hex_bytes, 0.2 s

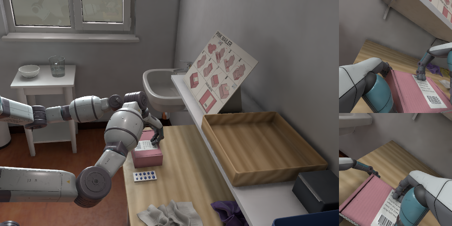R -38 875 1182, -19 98 -4, 94 20 29, 86, tips 13 -19 149, 30 87 154, 6 88 155. L -71 931 1286, 21 53 -82, -97 0 -25, 119, tips 21 23 146, 30 -135 149, 6 -129 155. Base. Camera 1746, 4 51 86, 100 -8 0

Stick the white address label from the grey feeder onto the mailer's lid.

7F58078038008008004BE800800800800800800800800800800800800800800800000800800800800800800800800800800800800
